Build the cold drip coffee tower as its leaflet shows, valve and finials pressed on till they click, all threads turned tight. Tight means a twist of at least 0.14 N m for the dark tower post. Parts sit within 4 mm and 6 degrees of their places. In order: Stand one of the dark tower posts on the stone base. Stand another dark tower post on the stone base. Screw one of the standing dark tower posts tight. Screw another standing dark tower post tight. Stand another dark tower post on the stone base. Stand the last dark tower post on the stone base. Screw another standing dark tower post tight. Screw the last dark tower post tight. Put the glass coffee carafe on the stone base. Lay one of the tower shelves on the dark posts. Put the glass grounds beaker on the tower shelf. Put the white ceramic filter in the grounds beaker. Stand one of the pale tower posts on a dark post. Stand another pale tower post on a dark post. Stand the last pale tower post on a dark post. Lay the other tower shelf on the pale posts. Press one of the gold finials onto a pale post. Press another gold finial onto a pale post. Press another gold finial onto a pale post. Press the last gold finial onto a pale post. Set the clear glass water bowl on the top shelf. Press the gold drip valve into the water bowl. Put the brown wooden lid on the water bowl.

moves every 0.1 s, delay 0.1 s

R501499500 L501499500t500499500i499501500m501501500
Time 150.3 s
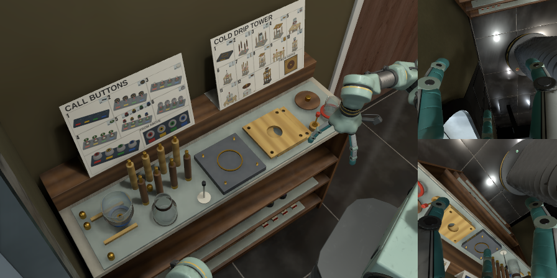C552 R602775459500600500441500420142t500418647i571541647m429541647e663735489 L490772326500600500560500580142t500582647i571459647m429459647e512729260

L504498509t500491500i492505500m508505500
L509497523t500488500i490506500m510506500
L515496542t500489500i490505500m510505500
L521494559t500492500i490505500m510505500
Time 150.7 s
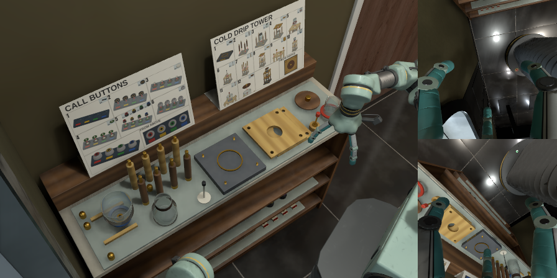C552 R602775459500600500441500420142t500418647i571541647m429541647e663735489 L492771329500600500560500580127t500572647i562464647m438464647e511729262

L523494566t500494500i490506500m510505500
L523494563t500495500i491506500m509506500
L518495547t500495500i491506500m509506500
L511497527t500493500i490506500m510506500
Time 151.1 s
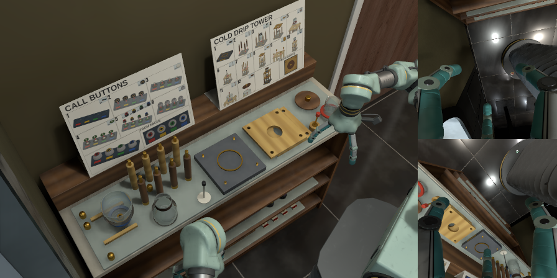C552 R602775459500600500440500420142t500418647i571541647m429541647e663735489 L498770349500600499560500580105t500564647i551471647m449471647e503726279

L505498511t500492500i490505500m510506500
Lt500491500i490505500m510506500
Lt500491500i490506500m510506500
Lt500492500i490506500m511506500
